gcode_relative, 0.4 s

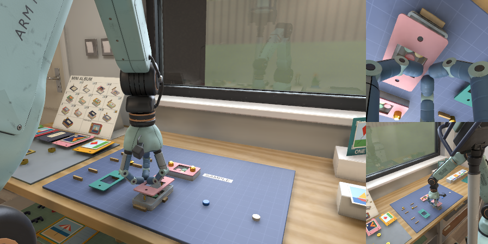R 322 227 43, 0 0 -100, -30 95 0, 8, tips 0 -14 133, 9 6 133, -10 6 132. Base. Camera 6 -218 338, 69 68 -26, 70 -71 0

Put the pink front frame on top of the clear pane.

G91 G1 X-1.2 Y1.5 Z-1.3 A0.1 B0.4 C-0.4 S6.0
